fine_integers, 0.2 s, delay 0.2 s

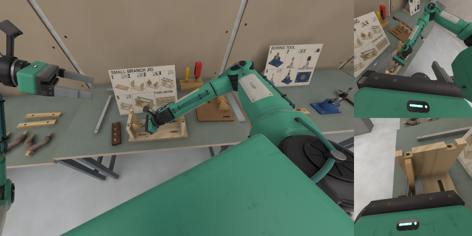R 560 1 81, 28 78 -56, 94 -34 0, 11. L 512 81 447, -8 -85 -52, -98 -4 21, 110. Base. Camera 124 -32 679, 55 -27 -79, -43 -90 0
56049,145,8106,-19528,-13662,-10294,1121,51189,8062,44730,16751,-14353,7184,11000,0,0,0

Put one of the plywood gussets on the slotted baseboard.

56343,252,7722,-19529,-13662,-10293,0,51194,8050,44732,16742,-14348,7192,11000,-8,-1,-1
